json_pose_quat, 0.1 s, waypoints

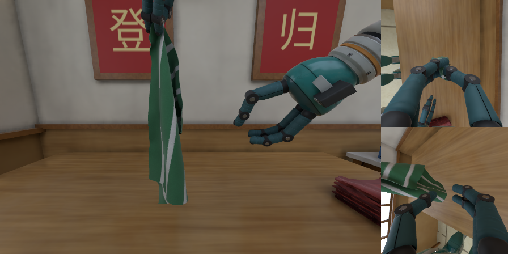R 456 -119 1057, 45 63 -64, 12 -75 -65, 30, tips 0 -24 146, 12 23 147, -12 23 146. L 482 68 1254, 25 36 -90, 97 -10 23, 0, tips 0 -1 142, 12 1 146, -12 -9 144. Base. Head 0 10. Camera 201 0 1103, 99 0 -17, 0 -100 0
{"right": {"position": [0.456, -0.119, 1.057], "rotation": [0.354, -0.905, 0.025, -0.237], "gripper": 0.030, "thumb": [0.000, -0.024, 0.146], "index": [0.012, 0.023, 0.147], "middle": [-0.012, 0.023, 0.146]}, "left": {"position": [0.482, 0.068, 1.254], "rotation": [0.048, -0.708, -0.670, -0.220], "gripper": 0.000, "thumb": [0.000, -0.001, 0.142], "index": [0.012, 0.001, 0.146], "middle": [-0.012, -0.009, 0.144]}, "base": [0.000, 0.000, 0.000], "head": [-0.001, 0.173]}

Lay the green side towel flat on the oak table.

{"right": {"position": [0.456, -0.113, 1.055], "rotation": [0.347, -0.900, -0.006, -0.264]}, "left": {"rotation": [0.048, -0.707, -0.670, -0.220], "thumb": [0.000, -0.021, 0.129], "index": [0.012, 0.021, 0.134], "middle": [-0.012, 0.004, 0.137]}, "head": [0.001, 0.175]}
